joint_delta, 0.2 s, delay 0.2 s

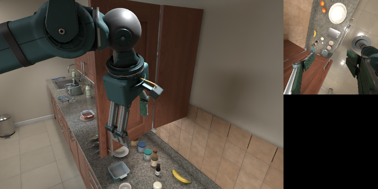R joints 68 -6 72 17 82 -136, 338 -525 1712, 32 -2 -95, -87 38 -30, 117. Torso joints 295. Camera -125 -629 2017, 91 16 -39, 18 -98 3

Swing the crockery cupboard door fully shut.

R489503477639450486421
